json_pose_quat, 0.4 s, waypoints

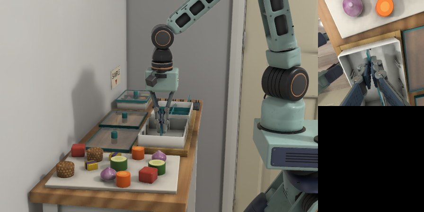R 407 51 82, -1 -8 -100, 100 -6 0, 3. Base. Camera 333 1314 459, 6 -97 -24, -100 -7 1
{"arm": {"position": [0.407, 0.051, 0.082], "rotation": [0.025, 0.729, 0.684, -0.029], "gripper": 0.003}, "base": [0.000, 0.000, 0.000]}

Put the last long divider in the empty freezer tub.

{"arm": {"position": [0.406, 0.048, 0.063], "rotation": [0.016, 0.729, 0.684, -0.017], "gripper": 0.000}}
